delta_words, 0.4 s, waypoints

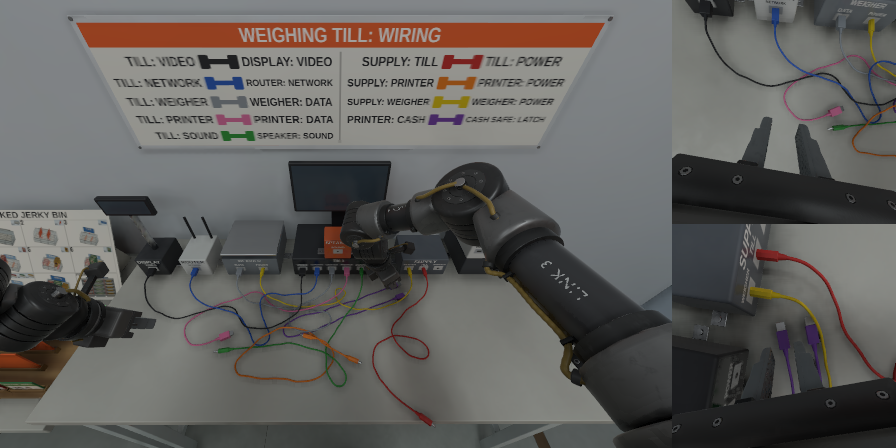R 160 642 458, 38 91 15, 37 0 -93, 25. L -424 537 274, 7 91 41, 99 0 -17, 30. Base. Head 0 42. Camera 687, 0 67 74, 100 0 0

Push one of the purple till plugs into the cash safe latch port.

R right 9 down 26 away 5 cw 1 L right 0 B500500500
